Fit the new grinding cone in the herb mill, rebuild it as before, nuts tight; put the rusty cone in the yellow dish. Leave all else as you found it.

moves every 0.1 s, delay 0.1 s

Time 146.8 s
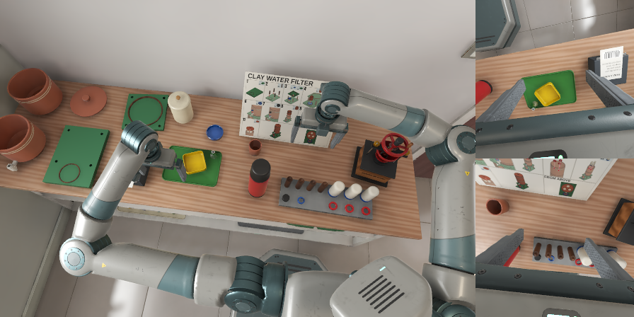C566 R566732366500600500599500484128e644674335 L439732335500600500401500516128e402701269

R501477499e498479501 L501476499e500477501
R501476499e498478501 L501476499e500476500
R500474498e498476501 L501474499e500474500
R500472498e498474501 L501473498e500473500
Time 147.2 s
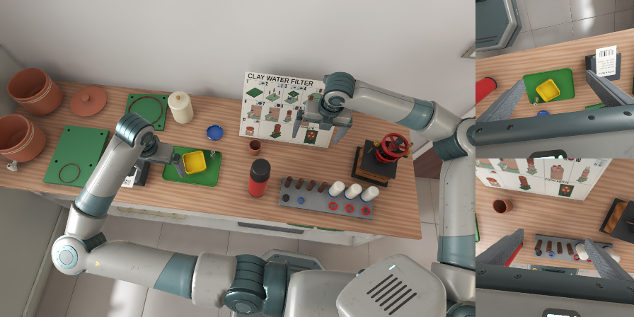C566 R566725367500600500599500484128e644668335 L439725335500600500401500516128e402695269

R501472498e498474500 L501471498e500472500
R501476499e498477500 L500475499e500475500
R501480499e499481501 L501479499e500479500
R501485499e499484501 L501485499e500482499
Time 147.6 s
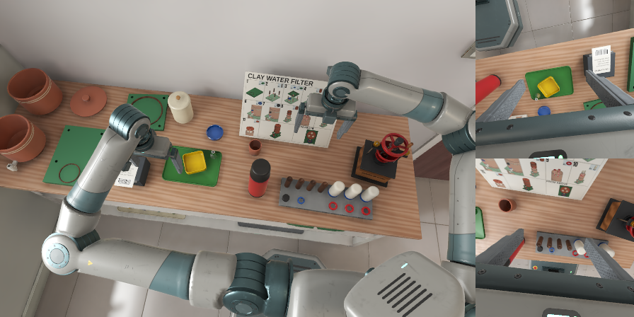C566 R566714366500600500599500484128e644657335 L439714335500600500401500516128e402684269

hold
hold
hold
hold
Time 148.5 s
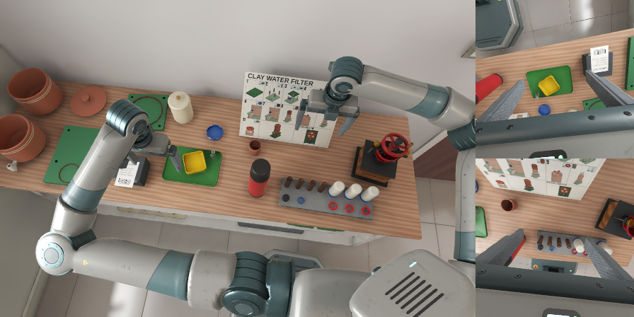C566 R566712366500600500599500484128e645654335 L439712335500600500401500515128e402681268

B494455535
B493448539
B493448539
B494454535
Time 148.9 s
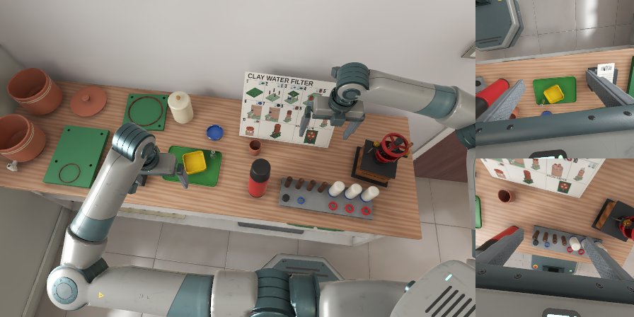C566 R571711360500600500600500495128e653654338 L449711314500600500400500505128e421681242

B496467527
B498483514
hold
hold
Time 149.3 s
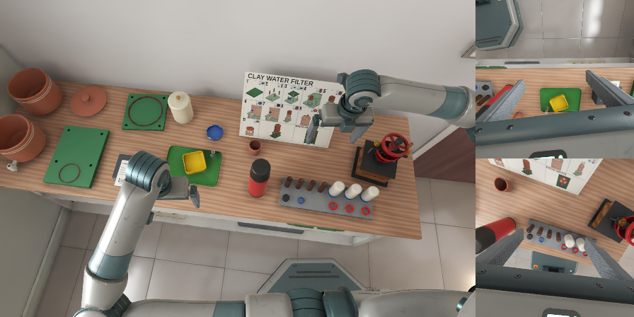C566 R574712357500600500600500502128e656654340 L455712304500600500400500498128e429681231

hold
hold
hold
hold
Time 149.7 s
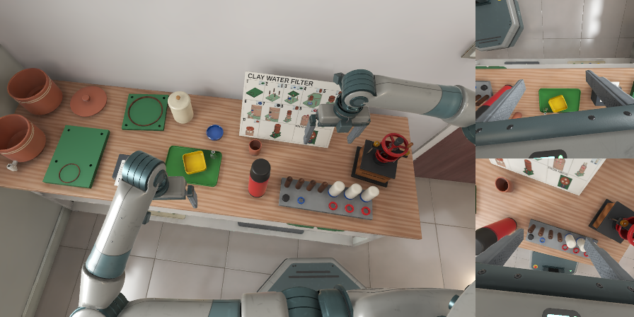C566 R572712357500600500600500502128e655654340 L453712304500600500400500498128e428681232

hold
hold
hold
R501499499
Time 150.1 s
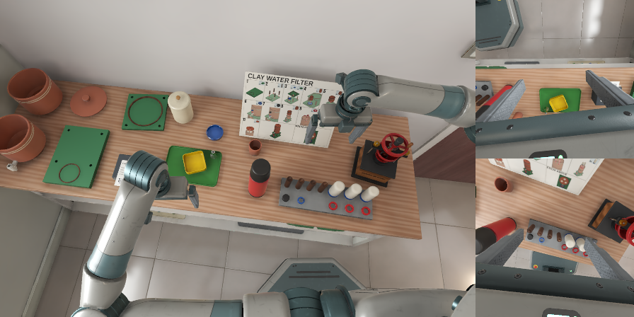C566 R573712357500600500600500502128e656654340 L454712304500600500400500498128e429681232

hold
R501499499500500500460
R506499499500500500460
R515498500500500500460
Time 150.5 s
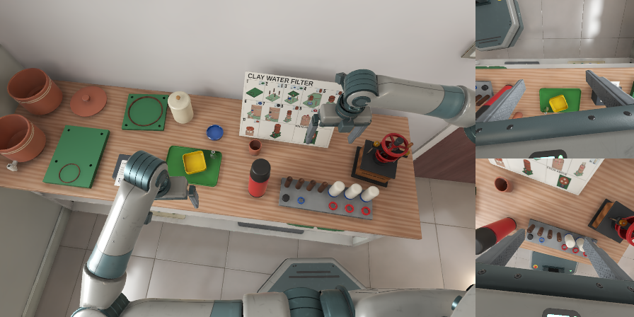C566 R573712357500600500600500502108e656654340 L454712304500600500400500498128e429681232

R533496502500500500460
R553495504500500500460
R569494505500500500460
R579493506500500500460e567501488
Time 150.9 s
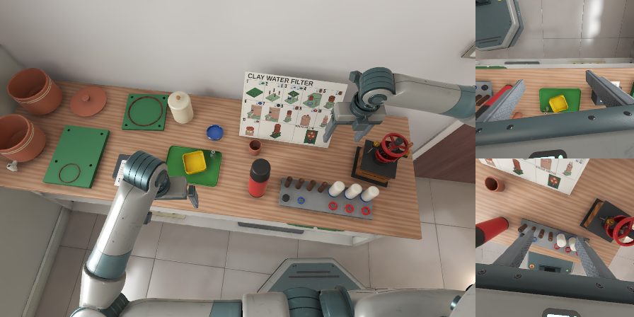C566 R586711358500600500600500502088e665654339 L454712304500600500400500498128e429681232

R582492506500500500460e570501483
R584492507500500500483e570501478
R581493506
R578493506
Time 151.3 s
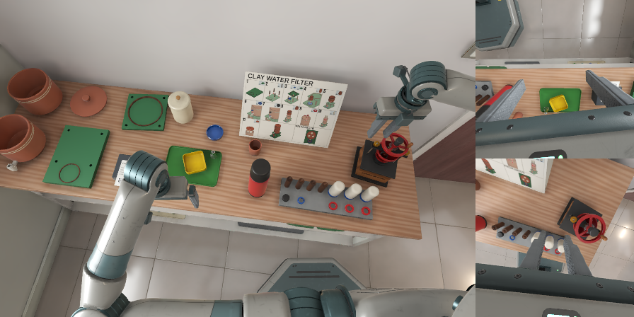C566 R618708362499600500600501502038e697655331 L454712304500600500400500498128e429681232

R564494505
R547496503
R527498501
R513499500
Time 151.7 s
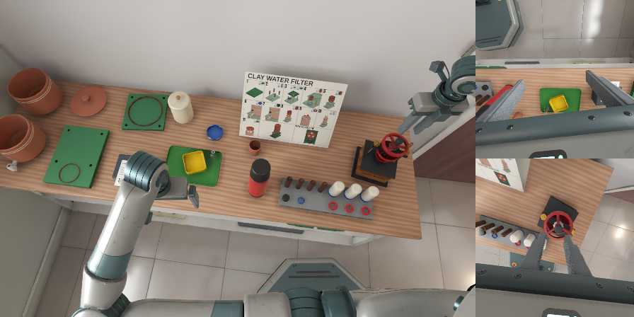C566 R637707363500600500600500502038e711657325 L454712304500600500400500498128e429681231

R504499500
hold
hold
hold
hold
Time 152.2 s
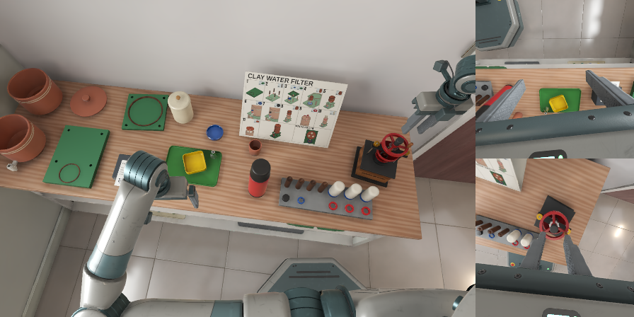C566 R638707364500600500600500502038e711657324 L454712304500600500400500498128e429681232

hold
R501498498
hold
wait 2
R501503499500516500496
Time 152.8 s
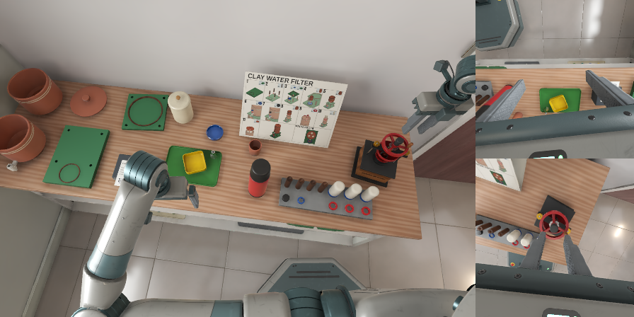C566 R638706363500600500600500502038e711657324 L454712304500600500400500498128e429681232

R501507499500533500500
R501510499500547500500e501498499
R501510499500551500500e500496499
R501510499500553500500
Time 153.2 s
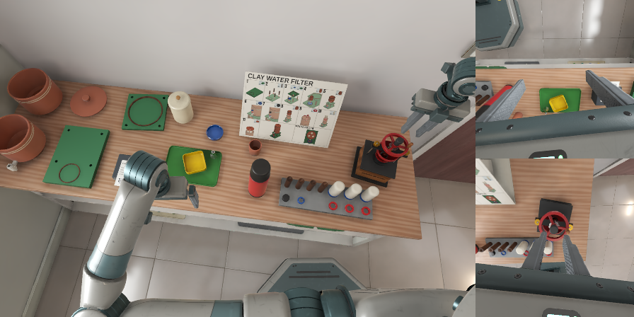C566 R638709363500600500593500462034e711657324 L454712304500600500400500498128e429681232

R501510499500554500500
R501511499500554500500
R501511499501553501500
R500511499501551500500
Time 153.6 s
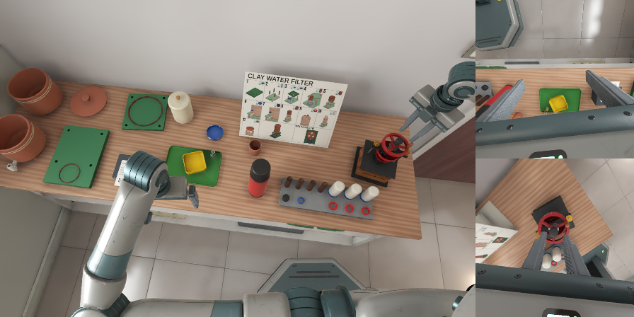C566 R638714364500600500542500409034e712656324 L454712304500600500400500498128e429681232

R501509499501547500500e500499500
R500505499500532500500e499497500
hold
R501500499
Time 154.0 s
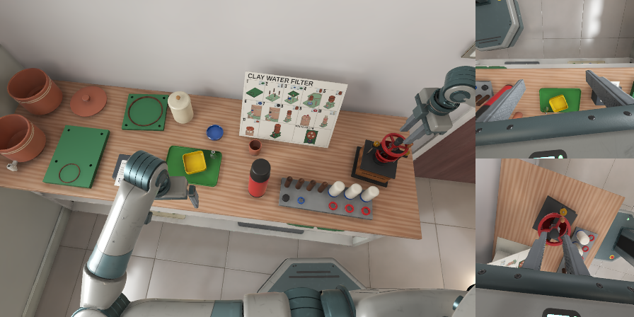C566 R638716363501600500500500400034e712656323 L454712304500600500400500498128e429681232

hold
hold
R501507499500503500500
R500514499500506500500
R500520499500507500500
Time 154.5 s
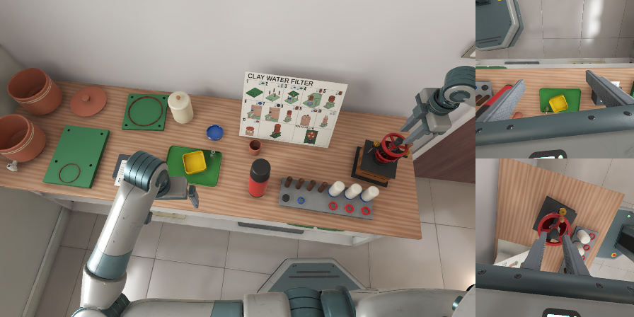C566 R638718364501600500498500400034e712657324 L454712304500600500400500498128e429681232

R500521500500506501500 L501499499
R501520500501504500500
R501517499
R501510498
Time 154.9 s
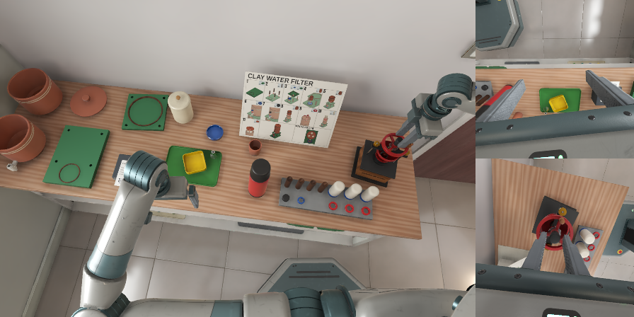C566 R637725364500600500491500400034e712661324 L454712304500600500400500498128e429681232

hold
hold
hold
R501499499500500501466
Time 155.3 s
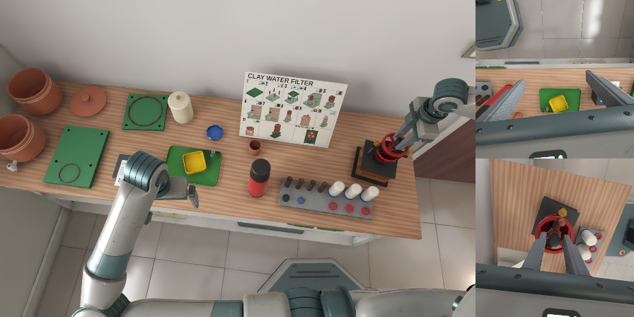C566 R637727364501600500491500400034e713661324 L454712304500600500400500498128e429681232

hold
hold
hold
R501500499500496500500
R501499499500477500500
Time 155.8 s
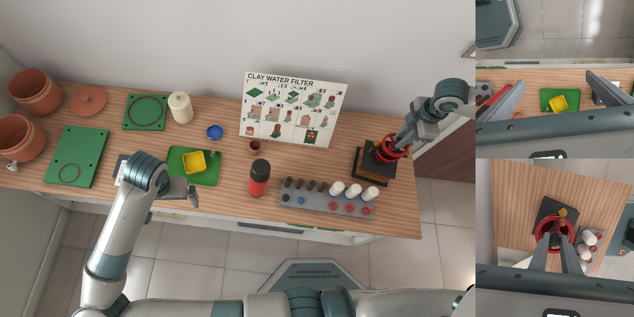C566 R637727364500600500491500400022e713661324 L454712304500600500400500498128e429681232

R501499499500456500500
R501499499500440500500e498504502
R501499499500435500500
R501499499500434500500
